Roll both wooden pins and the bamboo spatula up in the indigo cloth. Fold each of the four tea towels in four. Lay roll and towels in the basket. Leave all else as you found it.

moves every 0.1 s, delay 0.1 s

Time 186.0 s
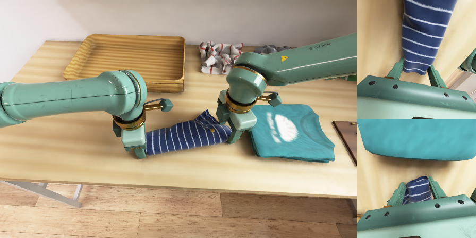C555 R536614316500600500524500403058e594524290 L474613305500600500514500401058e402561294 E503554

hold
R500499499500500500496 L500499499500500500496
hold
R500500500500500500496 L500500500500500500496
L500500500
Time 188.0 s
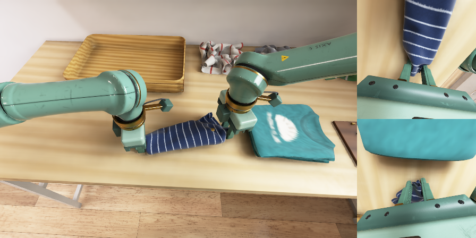C555 R536614316500600500524500403024e594524290 L474613306500600500514500401024e402561294 E503554

R500500500
R500499499500500500500 L500500499500500500497
L500499500
hold
R500500500
hold
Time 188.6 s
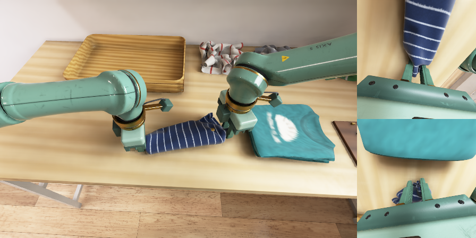C555 R536614316500600500524500403020e594524290 L474613305500600500514500401018e402561294 E503554

hold
L500500499500500500503
hold
L500500499500500500497
hold
L500499500
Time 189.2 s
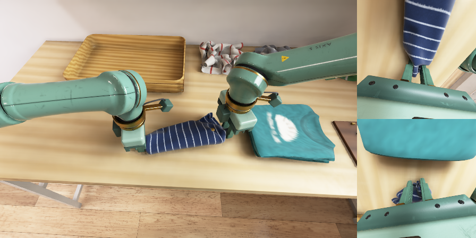C555 R536614316500600500524500403020e594524290 L474613305500600500514500401018e402561294 E503554

hold
hold
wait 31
R500499499500500500496 L500500499500500500496
hold
R500500500500500500496
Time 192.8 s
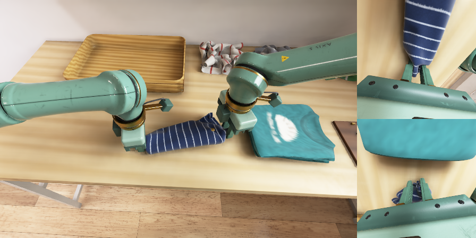C555 R536614316500600500524500403016e594524290 L474613305500600500514500401018e402561294 E503554

R500500500 L500499500500500500497
hold
hold
hold
hold
hold
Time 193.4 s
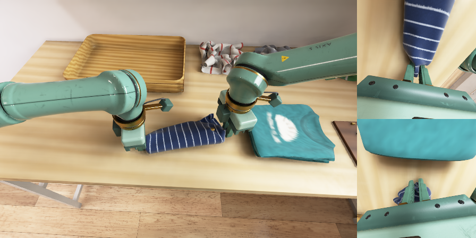C555 R536614316500600500524500403012e594524290 L474613306500600500514500401012e402561294 E503554

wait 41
R500499499500500500497 L500500499500500500497
R500499499500500500505 L500500499500500500497
R500500500500500500505 L500499499500500500497
R500500500500500500505
R500499499500500500505 L500500500
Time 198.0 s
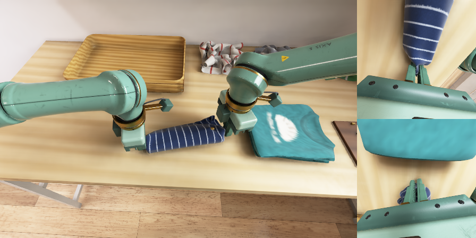C555 R536614316500600500524500403004e594524290 L474613305500600500514500401007e402561294 E503554

R500499499500500500505
L500499500500500500497
L500499500500500500505
L500500499500500500505
hold
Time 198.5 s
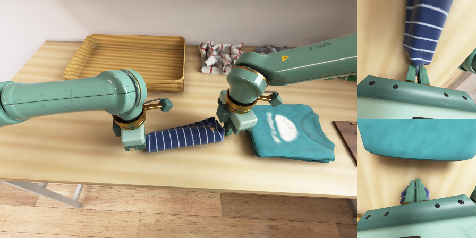C555 R536613316500600500524500403004e594524290 L474613306500600500514500401006e402561294 E503554

hold
hold
hold
hold
hold
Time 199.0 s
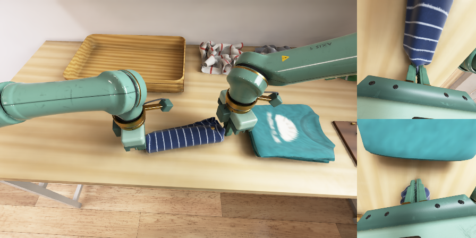C555 R536614316500600500524500403004e594524290 L474613305500600500514500401006e402561294 E503554

hold
hold
L501500499
hold
hold
hold
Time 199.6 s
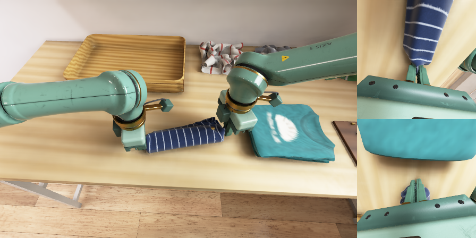C555 R536614316500600500524500403004e594524290 L474613305500600500514500401006e402561294 E503554

hold
hold
hold
R500496500 L501496499
R500492500e499492499 L501492499
R499489499 L500490500
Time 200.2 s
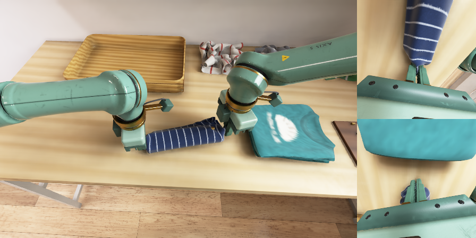C555 R536613316500600500524500403004e595524290 L474613305500600499514500401006e402560295 E503554

R499489499 L500489500
R500489500 L500489500
R500490499 L500490500
R500494499 L500494500
hold
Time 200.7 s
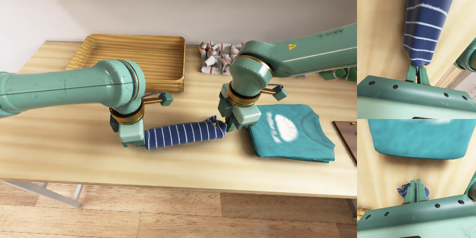C555 R536608316500600500524500403004e595520289 L474608305500600499514500401006e402557296 E503554

hold
hold
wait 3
L500498499
hold
L500499500
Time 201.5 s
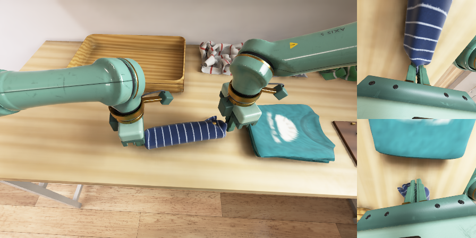C555 R536607316500600500524500403004e595519289 L474607305500600500514500401006e402556296 E503554

hold
hold
hold
hold
hold
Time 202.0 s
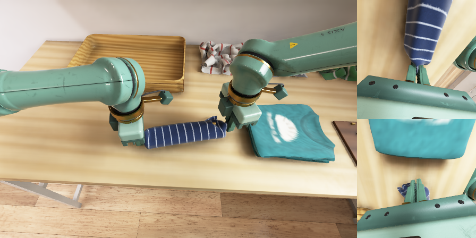C555 R536607316500600500524500403004e595519289 L474607305500600499514500401006e402556296 E503554

hold
hold
hold
hold
hold
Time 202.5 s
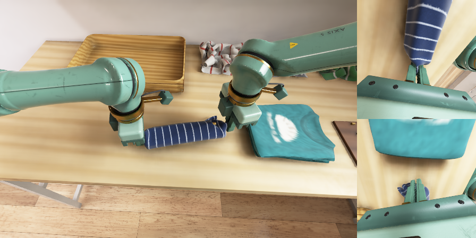C555 R536607316500600500524500403004e595519289 L474607305500600499514500401005e402556296 E503554

hold
hold
hold
hold
hold
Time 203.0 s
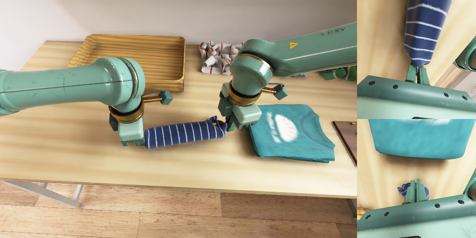C555 R536607316500600500524500403004e595519289 L474607305500600499514500401005e402556296 E503554

hold
hold
hold
hold
hold
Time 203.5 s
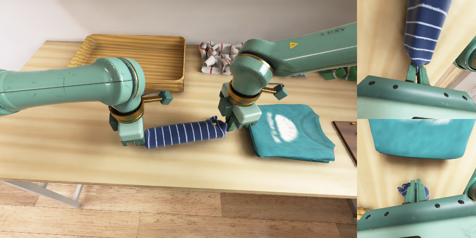C555 R536607316500600500524500403004e595519289 L474607305500600499514500401005e402556296 E503554

hold
hold
hold
hold
R499490501500502500500 L499490504500502500500
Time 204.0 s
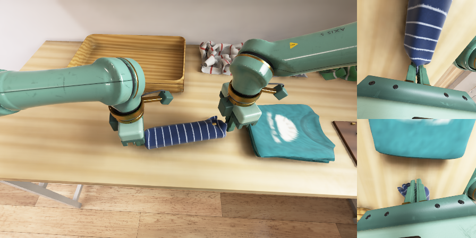C555 R536607316500600500524500403004e595519289 L474607305500600499514500401005e402556296 E503554

R498481502500504500500 L497481509500504500500e499492502
R497479503500504500500 L496479513500505500500e499491502
R497480505500504500500 L496480515501505500500
R497481507500505500500 L496481518501504500500
R497482508500505500500 L496482519500504500500
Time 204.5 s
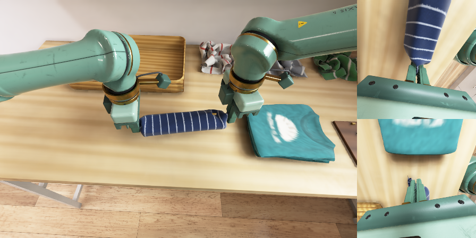C555 R535598318500600500517500402004e595515287 L472597312500600500507500400005e402552297 E503554

R497484510501505500500 L496484520501505500500
R496484513502505500500 L496485523502505500500
R496485516503505500500 L496485527502505500500
R496486518503504500500 L496486529503505500500
R496487521503504500500 L496487531503505500500
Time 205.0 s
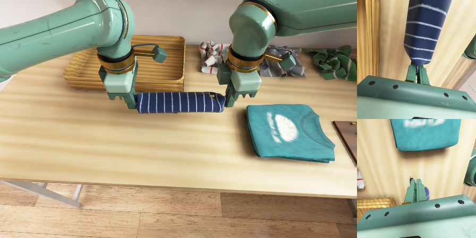C555 R533589326500600503508503400004e592511288 L470589325500600502497502400005e403546298 E503554

R496488522502505500500 L496489531503504500500
R497493513 L497493519
R499497504 L499497506
R500499499501500500500 L500499499501501500500
R500499499
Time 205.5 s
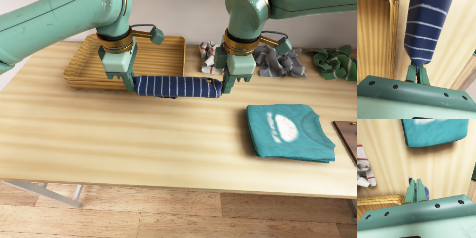C555 R532586333501600505503505400004e588510289 L469585336500600505493505400005e406545300 E503554

hold
hold
hold
hold
hold
B501501501
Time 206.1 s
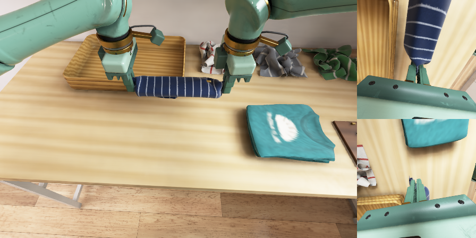C555 R532586333501600505503505400004e588510289 L469585336500600505492505400005e406545300 E503554

B501502501
L500499500 B501502500
B501502500
B501502500
B502503500
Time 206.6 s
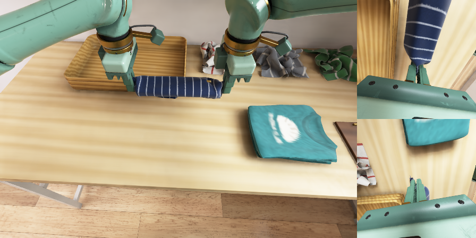C555 R532586333501600505503505400004e588510289 L469585336500600505492505400005e406545300 E503554

B502503500
B502503500
B502504500
B502504500
B502504500
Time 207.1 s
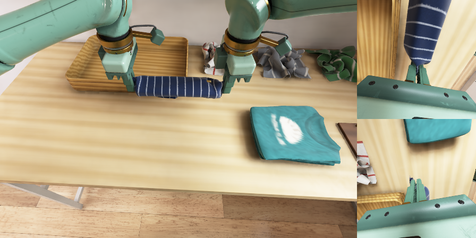C555 R532586333501600505503505400004e588510289 L469585336500600505492505400005e406545300 E503554

B503504500
B503504500
B502504500
B502505500
B503505500
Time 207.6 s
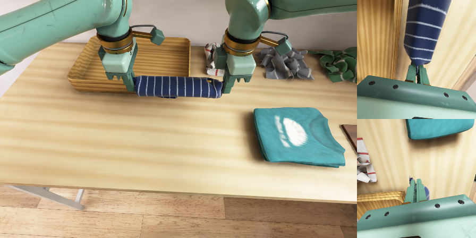C555 R532586333501600505503505400004e588510289 L469585336500600505492505400005e406545300 E503554

B503505500
B503504500
B503504500
B502505500
B502505499
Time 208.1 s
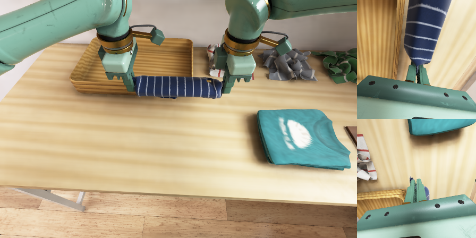C555 R532586333501600505503505400004e588510289 L469585336500600505492505400005e406545300 E503554

B503504500
B503504500
B502504500
B502503500
B502503500
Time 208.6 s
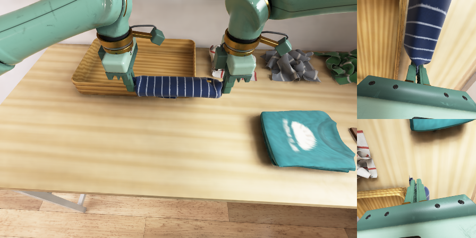C555 R532586333501600505503505400004e588510289 L469585336500600505492505400005e406545300 E503554

B502504500
B502503500
B501502500
B501502500
B501502500
